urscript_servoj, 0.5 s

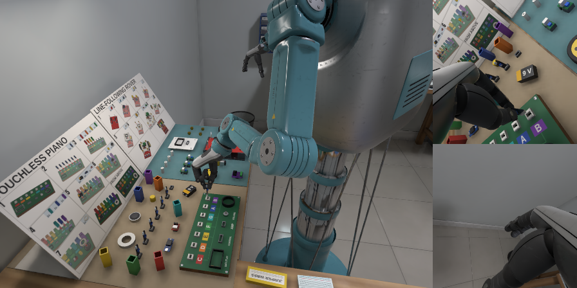R joints 64 36 -78 94 35 -68 64, 543 -165 255, 0 0 -100, 100 0 0, 96, tips 15 -12 123, 21 106 124, 4 106 125. L joints -32 29 -9 119 -16 -78 70, 200 371 74, -21 8 -98, -70 -71 9, 0, tips 15 -40 124, 16 -54 126, 6 -45 63. Torso joints 494. Base. Camera -376 774 668, 67 -52 -53, -62 -78 -2
servoj([1.1101, 0.6326, -1.3544, 1.6467, 0.6084, -1.1868, 1.1095]) # right
rq_move(0) # right
set_thumb([0.015, -0.012, 0.123]) # right
set_index([0.021, 0.106, 0.124]) # right
set_middle([0.004, 0.106, 0.125]) # right
servoj([-0.5659, 0.5042, -0.1635, 2.0785, -0.2829, -1.3609, 1.2164]) # left
rq_move(255) # left
set_thumb([0.015, -0.040, 0.124]) # left
set_index([0.016, -0.054, 0.126]) # left
set_middle([0.006, -0.045, 0.063]) # left
set_torso([0.494])
set_base([0.000, 0.000, 0.0000])

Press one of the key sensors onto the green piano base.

servoj([1.1104, 0.6313, -1.3546, 1.6460, 0.6082, -1.1876, 1.1097]) # right
servoj([-0.5703, 0.5070, -0.1710, 2.0250, -0.2810, -1.2842, 1.2205]) # left
set_thumb([0.017, -0.051, 0.122]) # left
set_index([0.018, -0.044, 0.122]) # left
